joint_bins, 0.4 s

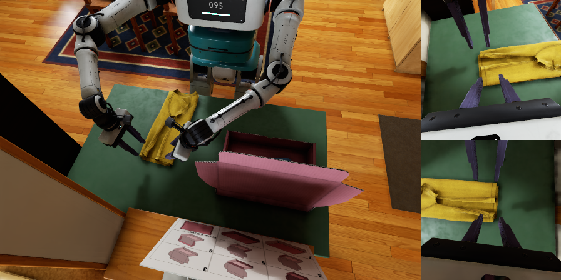R joints 86 37 -95 66 -77 77 -55, 572 -229 78, -3 24 -97, 99 -14 -6, 46. L joints 75 3 -79 47 101 -69 -56, 559 -98 74, -8 -54 -84, -100 8 5, 47. Torso joints 327. Base. Camera 927 180 903, -46 -15 -87, -22 97 -5

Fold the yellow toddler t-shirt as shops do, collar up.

120 120 130 113 130 127 102 91 131 76 138 28 137 116 76 94 128 128 128 128
